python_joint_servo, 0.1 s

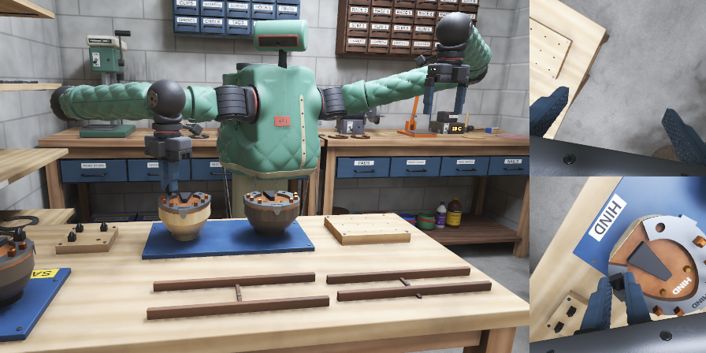R joints 107 89 -102 118 -88 94 -96, 577 -580 952, 0 -1 -100, 82 57 0, 16. L joints 111 42 -92 104 -72 98 -117, 734 147 1141, 0 0 -100, 0 100 0, 110. Torso joints 571. Base. Camera 1479 -758 1198, -87 42 -24, 43 90 2
right.servo_j([1.862, 1.557, -1.772, 2.058, -1.536, 1.646, -1.671])
right.gripper.move(0.016)
left.servo_j([1.942, 0.726, -1.607, 1.811, -1.255, 1.705, -2.040])
left.gripper.move(0.110)
torso.move(0.571)
base.move(0.000, 0.000, 0.000)

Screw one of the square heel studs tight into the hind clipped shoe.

right.servo_j([1.831, 1.556, -1.743, 2.057, -1.534, 1.646, -1.191])
